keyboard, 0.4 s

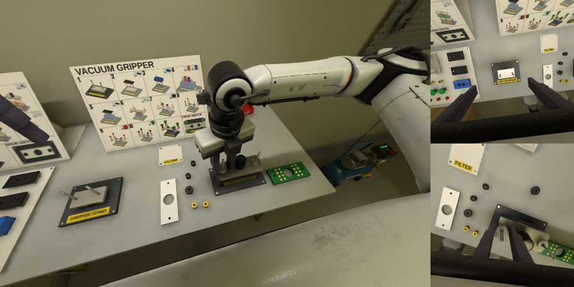R 22 381 215, 0 100 0, 90 0 45, 35. L -401 203 164, 0 100 0, 97 0 24, 128. Base. Head -14 51. Camera 1286, 0 78 63, 100 0 0

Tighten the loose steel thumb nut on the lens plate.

R> q49
